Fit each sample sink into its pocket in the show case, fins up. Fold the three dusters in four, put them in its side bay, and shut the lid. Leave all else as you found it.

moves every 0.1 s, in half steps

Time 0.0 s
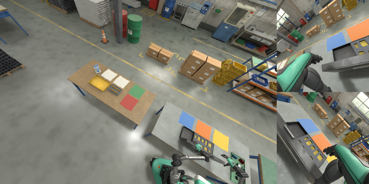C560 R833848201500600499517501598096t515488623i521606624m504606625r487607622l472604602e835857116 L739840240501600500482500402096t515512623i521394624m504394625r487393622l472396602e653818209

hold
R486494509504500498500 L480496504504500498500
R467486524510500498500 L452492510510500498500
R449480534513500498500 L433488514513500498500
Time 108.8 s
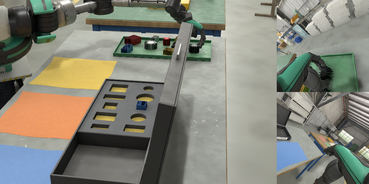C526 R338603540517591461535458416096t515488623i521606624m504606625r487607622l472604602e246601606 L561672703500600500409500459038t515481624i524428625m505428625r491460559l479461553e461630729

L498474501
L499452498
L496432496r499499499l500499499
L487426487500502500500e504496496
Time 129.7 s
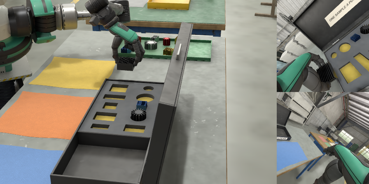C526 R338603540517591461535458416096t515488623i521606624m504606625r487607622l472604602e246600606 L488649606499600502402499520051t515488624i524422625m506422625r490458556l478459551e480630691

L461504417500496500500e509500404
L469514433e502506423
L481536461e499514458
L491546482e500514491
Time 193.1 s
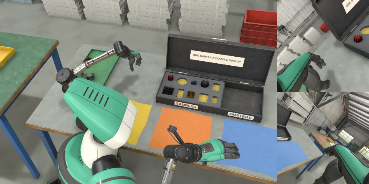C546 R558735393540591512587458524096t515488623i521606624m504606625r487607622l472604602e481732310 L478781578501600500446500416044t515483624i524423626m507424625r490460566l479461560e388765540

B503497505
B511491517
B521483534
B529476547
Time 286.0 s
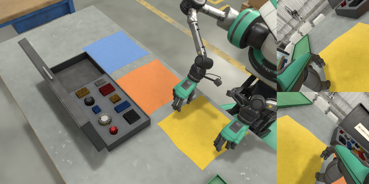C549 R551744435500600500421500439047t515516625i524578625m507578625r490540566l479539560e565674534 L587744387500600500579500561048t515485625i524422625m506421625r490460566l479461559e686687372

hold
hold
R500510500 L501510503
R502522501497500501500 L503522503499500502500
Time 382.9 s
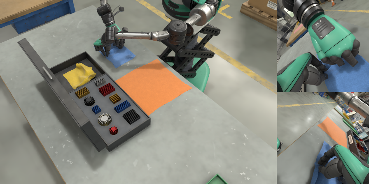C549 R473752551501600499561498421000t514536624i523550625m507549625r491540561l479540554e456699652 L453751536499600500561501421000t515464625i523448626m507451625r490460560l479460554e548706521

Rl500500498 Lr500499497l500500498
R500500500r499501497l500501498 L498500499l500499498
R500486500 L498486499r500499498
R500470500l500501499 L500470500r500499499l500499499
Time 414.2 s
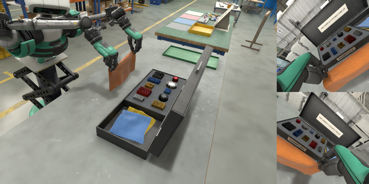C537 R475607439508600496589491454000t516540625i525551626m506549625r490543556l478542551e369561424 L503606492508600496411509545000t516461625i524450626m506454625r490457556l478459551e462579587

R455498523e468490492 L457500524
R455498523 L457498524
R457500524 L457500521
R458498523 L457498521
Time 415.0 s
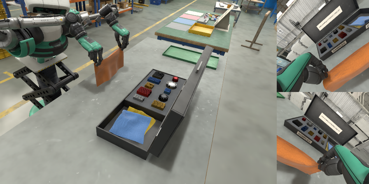C537 R456607449509600496588490454000t516540625i525551626m506549625r490543556l478542551e357562418 L484606502509600496412510546000t516461625i524450626m506454625r490457556l478459551e460579599

R457500524e481518485 L457498524
R458502520 L457498521
R463504519 L463504519501500501500e492496518
R477514511501500504500 L477516511503500506500e495496510
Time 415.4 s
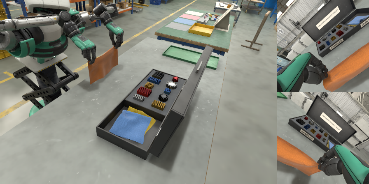C537 R448608453508600496589491454000t516540625i525551626m506549625r490543556l478542551e352565416 L475607506508600496412509546000t516461625i524450626m506454625r490457556l478459551e458579603

R494528503505500509500 L493528504504500510500
R512534495507500513500 L512534495505500512500
R524534488507500513500 L524534488507500513500
R533530483508500514500 L533530483508500514500
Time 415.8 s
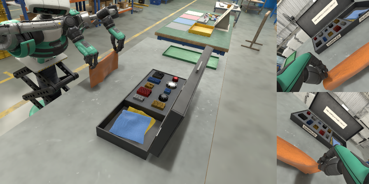C537 R451615452499600500589501454000t516540625i525551626m506549625r490543556l478542551e356566416 L478614505499600500411499546000t516461625i524449626m506453625r490457556l478459551e459580602

R537526481508500514500 L535526481508500514500
R537526481507500513500 L535526481508500514500
R535526481507500513500e534502510 L536528483507500513500
R535528481505500512500 L536530483505500512500
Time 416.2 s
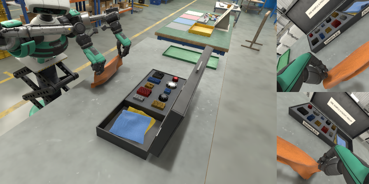C537 R458621448489599506588513455000t516540625i525551626m506549625r490543556l478542551e364568418 L485620501488599506412486545000t516460625i524449626m506453625r490457556l478459551e461582595

R535530481504500510500 L536530483505500509500
R533532483505500509500 L536532483505500509500
R535530481505500509500 L533532483504500510500
R535530481505500509500 L533532483504500510500
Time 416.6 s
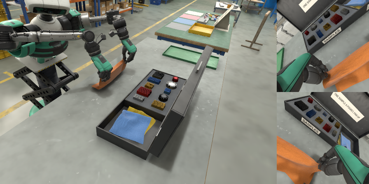C537 R466628444481598510587522455000t516541625i525551626m506549625r490543556l478542551e372571420 L493627497480598510413478545000t516460625i524449626m506453625r490457556l478459551e463585588

R535530484505500509500 L533530483504500507500
R535532484504500510500 L533530483504500507500e504506463
R535532481503500509500 L535530484505500509500
R533532483504500507500 L535530484505500509500
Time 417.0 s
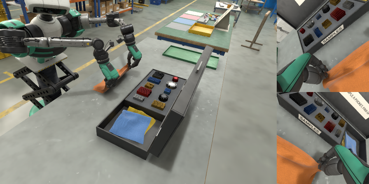C537 R473635440474596513585529456000t516541625i525551626m506549625r490543556l478542551e380575423 L500634494474595514415470544000t516460625i524449626m506453625r490457556l478459551e464587580

R533530483505500509500 L533532483505500509500
R530528483505502509500 L529528484503500509500
R526524487503502506500 L526524487503500506500
R519518491501500504500e526508519 L520518489501500504500
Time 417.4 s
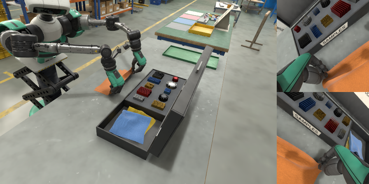C537 R479641437468593517583536457000t516541625i525551626m506550626r490543556l478542551e388580427 L506640490468593517417464543000t516460625i524449626m506453625r490457556l478459551e464590571

R513510493 L513512493503500503500
R507504496501500501500 L506506497501500501500
hold
hold
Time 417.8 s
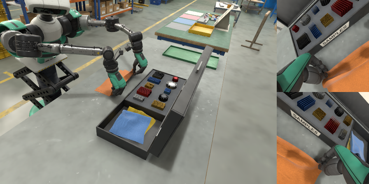C537 R480642436467593517582537457000t516541625i525551626m506550626r490543556l478542551e391581429 L507641490467593517418462543000t516460625i524449626m506453625r490457556l478459551e464591567

R499498501499500499500
hold
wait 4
L499496501
hold
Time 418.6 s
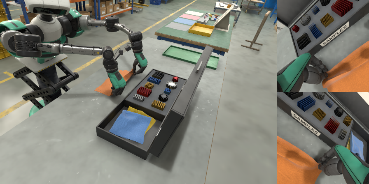C537 R480642436468593517583537457000t516541625i525551626m506550626r490543556l478542551e391581429 L507641490467593517418463543000t516460625i524449626m506453625r490457556l478459551e464591568

hold
hold
Rt503532484i494483492m498487491r500500501l500500501 L500500500t503468484i496514493m498513491r500500501
Rt501515493i497495497m499498496r500499504l500500503 Lt501485493i498503497m500501496r500501502l500500503
Rt499495498i500509500m500511499r500498508l501498506 Lt499504499i500491500m500486500r500502505l501502507
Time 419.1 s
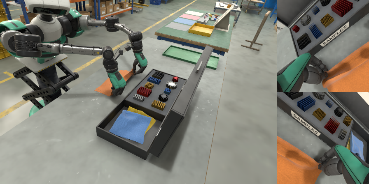C537 R480642436468593517583537457000t516542624i524553626m506551625r490542557l478542552e391581429 L507641490467593517418463543000t516459624i524447626m506451625r490458557l478459552e464591568

Rt499487500i500513500m500515500r500499505l501498507 Lt499513500i500490499m500484500r500502508l500501505
Rt499484501i499515500m500515501 Lt498515501i500488500m499484501
Rt499490501i499507499m500507501r500500502l500499503 Lt499510501i500492500m500493501r500500504l500500502
Rt500497500i500501499 Lt500503500i500497500r500500502
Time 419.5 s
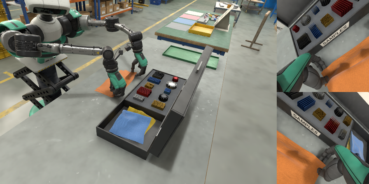C537 R480642436468593517583537457024t515528624i523567626m506567625r490541563l479539559e391581429 L507641490467593517418463543023t515472624i524434625m506434625r490460565l478460557e464591568

Rm500499500r500500502
Ri500499500m500499500r500500502 Lt500499500l501500501
hold
Rr500499501 Ll500501501
Ll500501501
hold
R504492499499500499500t500494500i500506500m500506500 L504492499499500499500t500506500i500495500m500495500
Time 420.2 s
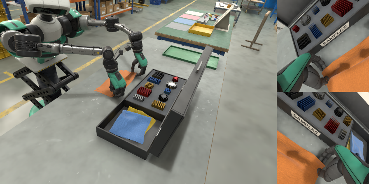C537 R480642436468593517583537457023t515528624i523566625m506566625r490540566l479539560e391581429 L507641490467593517418463543023t515472624i524434625m507434626r490460566l479461560e464591568

R510476496497500494500t500488500i500512500m500512500 L509480495497500494500t500512500i500489500m500489500
R509462497495494488500t500490500 L510468493495504488500
R499456501495486486500 L509458495492508486500i500494500
R488454508493480484500 L501454499489514485500e502480526
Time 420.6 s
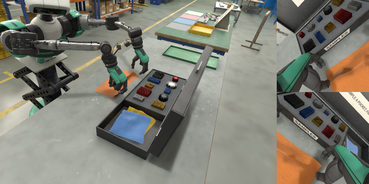C537 R482634436475596512588528462045t515517624i524577625m506577625r490540566l479539560e389578428 L510634488475596514417472548045t515483624i524423625m507423626r490460566l479461560e464589569

R483456514495476483500 L494456500489518485500e500480535
R478456515496474484500 L490460504491520487500
R475460515495474486500 L490462504491520487500
R477462516496472487500 L490464504492520488500
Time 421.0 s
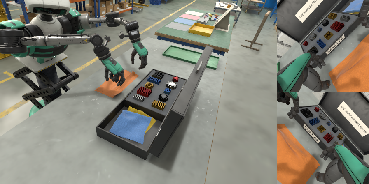C537 R477625439485599504597516479046t515516624i524577625m506578625r490540566l479539560e379575422 L508625489487599510422484561045t515483624i524423625m507423626r490460566l479461560e464586576

R477466519498472489500 L490468504492520488500
R478476520499472490500e469494485 L490474504492522491500
R477486525500472492500 L489486502493524496500
R475494529502470496500 L489494502496526498500
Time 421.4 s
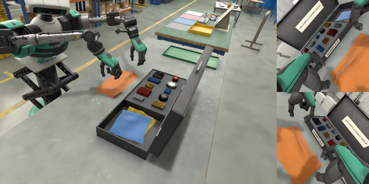C537 R473621444492600500600508500046t515516624i524577625m506578625r490540566l479539560e372574418 L506621489494600506433492574046t515483624i524423625m507423626r490460566l479461560e464586582

R475496529502470496500 L490496504496526498500
R475496529502470496500 L488496505496526498500
R476494530502470496500 L487496504496524498500
R475496529503470497500 L487496504496524498500
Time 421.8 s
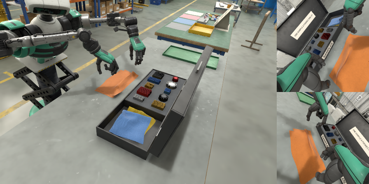C537 R468620450495600499597505523046t515516624i524577625m506578625r490540566l479539560e368577416 L504620490497600504449495586046t515483624i524423625m507423626r490460566l479461560e464588586

R475496529502470496500 L490496504496526498500e498502513
R475496529502470496500 L490496504496526498500
R475496529502470496500 L488494505496526498500
R476498527500472497500 L488498505499524499500
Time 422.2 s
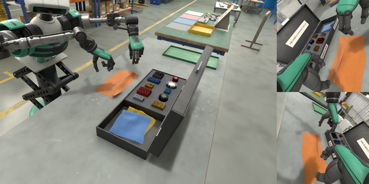C537 R463619456498600499590502544046t515516624i524577625m506578625r490540566l479539560e365579414 L502619491499600501466498594046t515483624i524423625m507423626r490460566l479461560e464590588

R479496525501474499500 L491496503499522499500
R482498519501478499500 L491498503497516500500
R488498514501484499500 L494498503497512500500
R493498510501492499500 L496496501499508499500
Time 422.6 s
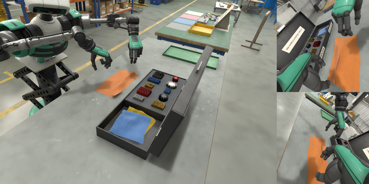C537 R460619460500600500582500557046t515516624i524577625m506578625r490540566l479539560e364581413 L500619491500600500477500597046t515483624i524423625m507423626r490460566l479461560e464591589

L499498501
hold
R500498500500500500500
hold
L500502500500496500500
L500504500500492500500
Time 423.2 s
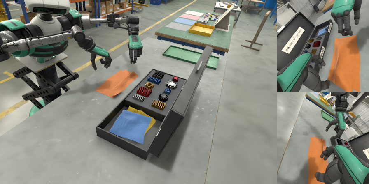C537 R459619461500600500582500557046t515516624i524577625m506578625r490540566l479539560e364581413 L500619491500600500477500597046t515483624i524423625m507423626r490460566l479461560e464591589

L500508500500484500500
L499512499500476500500
L501516499500472500500
L501516499500472500500
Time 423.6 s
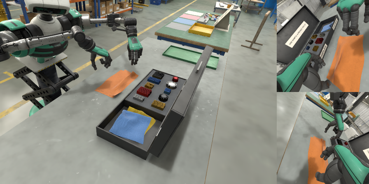C537 R459619460500600500582500557046t515516624i524577625m506578625r490540566l479539560e364581413 L501622491500600500462500592046t515483624i524423625m507423626r490460566l479461560e464591591

L500516500500472500500
L500514500500470500500e498490504
Re497494500 L501516499500470500500
L501516499500472500500
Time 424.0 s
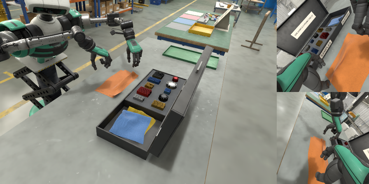C537 R459619460500600500582500557046t515516624i524577625m506578625r490540566l479539560e364581413 L501625491500600500443500582046t515483624i524423625m507423626r490460566l479461560e463590591

L500516497500472500500
L500516500500472500500
L500516500501472499500
L501516499501472499500
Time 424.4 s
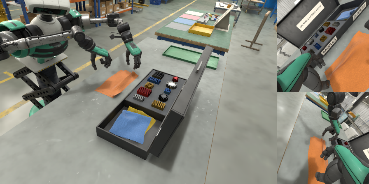C537 R459619461500600500582500557046t515516624i524577625m506578625r490540566l479539560e364580413 L501629491499600500427500568046t515483624i524423625m507423626r490460566l479461560e464590590

L500518497500472500500
L499524499500474500500e500498492
L500532500500480500500e500502494
L500542500500490500500e502510496
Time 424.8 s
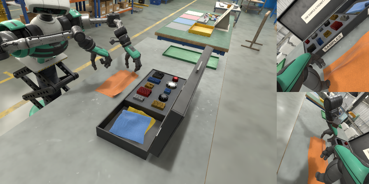C537 R459618460500600500582500557046t515516624i524577625m506578625r490540566l479539560e364580413 L501634490499600500415500553046t515483624i524423625m507423626r490460566l479461560e464590588

L497546500
R500500500 L500536500
L500522500
hold
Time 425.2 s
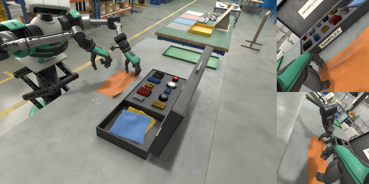C537 R459619460500600500582500557046t515516624i524577625m506578625r490540566l479539560e364580413 L501642490499600500415499552046t515483624i524423625m507423626r490460566l479461560e464593587

hold
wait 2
L500500500
L500502500
L499504501
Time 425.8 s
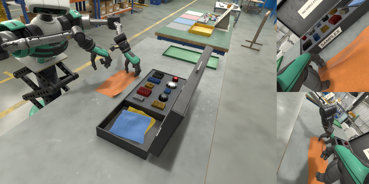C537 R459619460500600500582500557046t515516624i524577625m506578625r490540566l479539560e364580413 L501643490499600500415499552046t515483624i524423625m507423626r490460566l479461560e464594587

L499504501
L500504500500498500500
L500504500
L499504501
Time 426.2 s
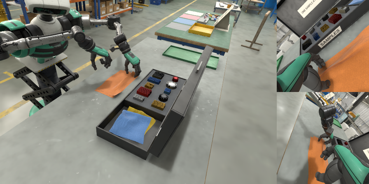C537 R459619460500600500582500557046t515516624i524577625m506578625r490540566l479539560e364580413 L501644490499600500414499552046t515483624i524423625m507423626r490460566l479461560e464594587

L499504501
L500506500
Lm500499500
hold
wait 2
